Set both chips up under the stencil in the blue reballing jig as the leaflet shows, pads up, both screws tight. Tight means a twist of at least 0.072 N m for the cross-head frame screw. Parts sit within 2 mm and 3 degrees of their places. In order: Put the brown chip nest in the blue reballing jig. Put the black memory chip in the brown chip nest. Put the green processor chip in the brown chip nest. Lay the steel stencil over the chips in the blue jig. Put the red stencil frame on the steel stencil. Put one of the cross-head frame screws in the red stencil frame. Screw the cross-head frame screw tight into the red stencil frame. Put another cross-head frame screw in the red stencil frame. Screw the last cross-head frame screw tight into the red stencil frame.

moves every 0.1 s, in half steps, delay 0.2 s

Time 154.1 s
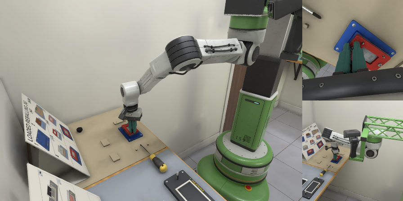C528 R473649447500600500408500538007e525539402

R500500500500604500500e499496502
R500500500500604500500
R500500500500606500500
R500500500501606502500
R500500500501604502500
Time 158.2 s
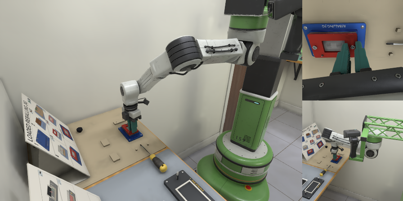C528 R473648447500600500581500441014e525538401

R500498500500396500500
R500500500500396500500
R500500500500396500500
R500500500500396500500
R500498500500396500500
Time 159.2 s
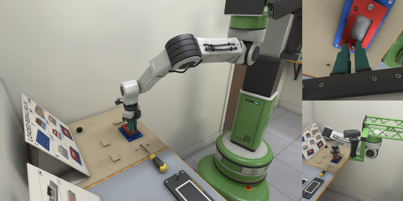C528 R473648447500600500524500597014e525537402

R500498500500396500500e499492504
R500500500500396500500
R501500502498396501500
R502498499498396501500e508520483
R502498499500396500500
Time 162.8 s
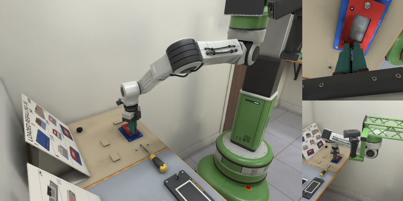C528 R473649447500600500566500576008e525540400

R500500500500606500500
R500500500500606500500e497494505
R500500500500606500500
R500500500500606500500
R499500498500606500500
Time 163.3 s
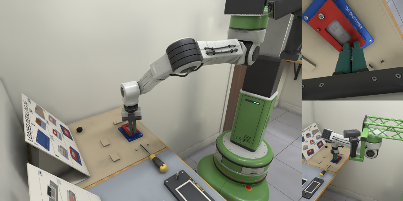C528 R473649447500600500599500487008e525540401

R500500500500600500500
R500500500500592500500
R500500500500584500500
R500500500500574500500
R500500500500564500500
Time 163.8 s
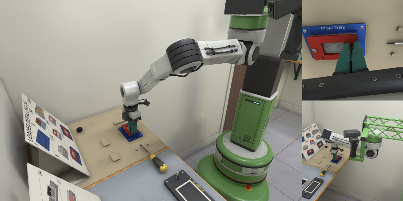C528 R473649447500600500552500415008e525540401

R500500500500554500500
R500500500500532500500
hold
hold
R500500500500500500510
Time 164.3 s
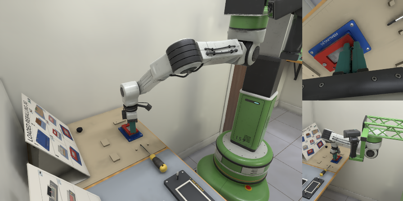C528 R473649447500600500516500401007e525540400

R500500500500500500506
hold
hold
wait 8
R500498500500500500486
hold
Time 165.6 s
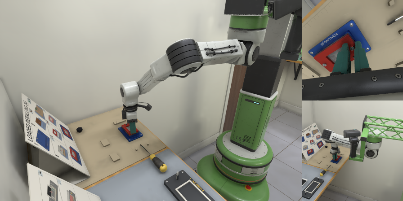C528 R473649447500600500516500401013e525540400

hold
hold
R500498500500514500500
R500498500500540500500
R502498499500556500500
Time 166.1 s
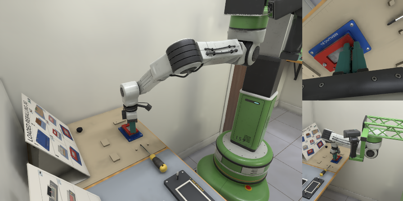C528 R473649447500600500515500401007e525540400

R500500500500482500500
hold
hold
hold
hold
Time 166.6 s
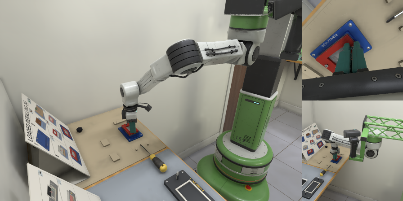C528 R473649447501600500511500401007e526541400

R500500500500500500510
R500500500500500500506
hold
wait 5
R500492500
R500484500
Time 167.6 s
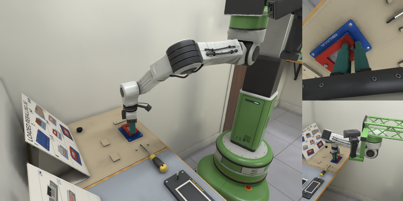C528 R473649447501600500511500401013e526541400

R502474501501498502500
R503466503501498504540
R503462505502494508540
R504462507501490512540
R505466509503486520540
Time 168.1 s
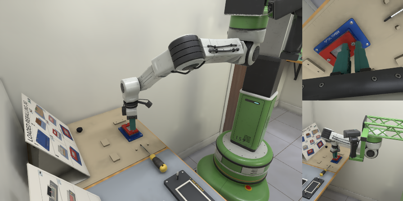C528 R473642447497600501513501401013e528535399

R506470513505484526540
R507474512505480528540
R508474514505480528540
R509474516506480529540
R508474514506480529536
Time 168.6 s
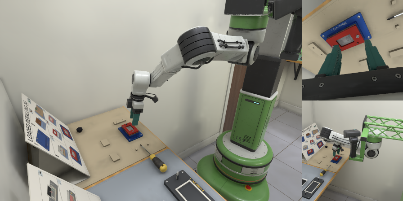C528 R475634450475597502528509404058e535532392

R507474512506480529500
R507474512506480529500
R507476512507482525500
R507480511506486521500
R504484507503490518500
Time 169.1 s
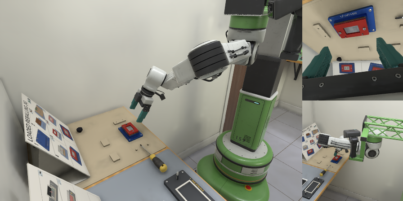C528 R477627454450587501540524412094e541541384

R503490505501492512500
R501494502
hold
hold
hold
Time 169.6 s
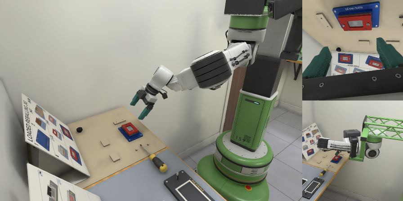C528 R478624455443582499543529415094e543546383

hold
hold
hold
hold
hold
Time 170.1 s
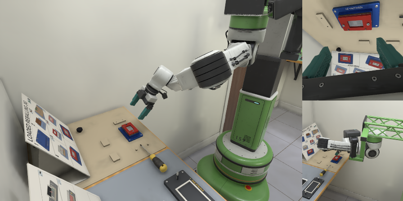C528 R478624455443582499543529414094e543546383

hold
